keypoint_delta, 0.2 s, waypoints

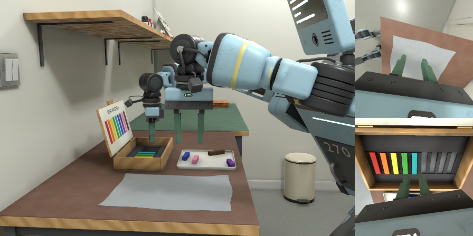R -99 274 1221, -1 100 0, -14 -1 99, 23. L 26 177 783, -1 100 0, -99 -1 11, 40. Base. Camera 1152, 0 16 99, 100 2 0

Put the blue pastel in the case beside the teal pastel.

R538494495518500504487500494 L500500500 B500500500
